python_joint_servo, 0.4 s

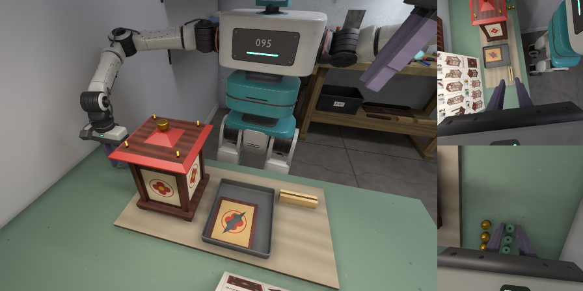R joints 85 67 -106 89 -92 70 16, 456 -430 15, 0 0 -100, 11 -99 0, 34. L joints 138 62 -100 101 -49 102 -36, 374 258 410, 3 -31 -95, -99 -11 0, 28. Torso joints 371. Base. Camera 840 122 552, -73 -28 -62, -37 93 1
right.servo_j([1.485, 1.168, -1.846, 1.553, -1.603, 1.215, 0.286])
right.gripper.move(0.034)
left.servo_j([2.400, 1.089, -1.751, 1.761, -0.856, 1.786, -0.630])
left.gripper.move(0.028)
torso.move(0.371)
base.move(0.000, 0.000, 0.000)

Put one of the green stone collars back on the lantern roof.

right.servo_j([1.490, 1.171, -1.844, 1.557, -1.602, 1.223, 0.287])
right.gripper.move(0.017)
